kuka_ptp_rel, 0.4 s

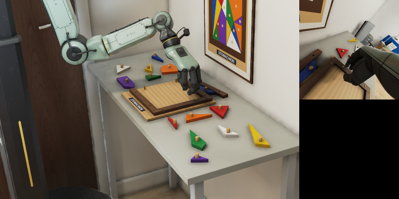R joints 26 5 105 -32 -90 54, 476 -298 69, -1 0 -100, 7 -100 0, 23, tips 19 35 148, 31 77 150, 8 77 150, -13 49 80. Torso joints 703. Base. Camera -394 -1739 834, 40 81 -43, 88 -47 -6

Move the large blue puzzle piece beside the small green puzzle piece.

PTP_REL {A1 -5.90, A2 4.62, A3 -7.57, A4 2.32, A5 5.38, A6 -2.96}
SET_thumb({thumb_x -0.1, thumb_y -2.2, thumb_z 1.4})
SET_index({index_x 0.2, index_y 2.2, index_z 0.4})
SET_middle({middle_x -0.1, middle_y 1.3, middle_z 1.1})
SET_ring({ring_x 0.0, ring_y 0.0, ring_z -0.8})
